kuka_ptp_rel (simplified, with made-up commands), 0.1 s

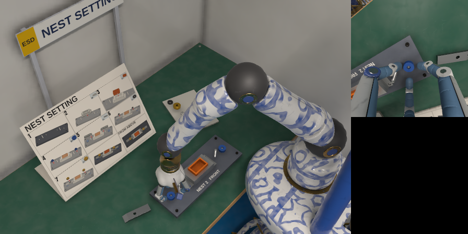R joints -51 41 -10 113 16 27 -1, 374 289 51, 0 1 -100, 86 51 1, 38, tips 0 -27 146, 24 14 147, -23 13 146. Torso joints 583. Base. Camera -119 784 1214, 45 -48 -75, -73 -68 0

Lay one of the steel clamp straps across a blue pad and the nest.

PTP_REL {A1 -0.31, A2 -1.17, A3 -0.37, A4 0.10, A5 -0.40, A6 1.08, A7 0.35}
GRIP(38.3)
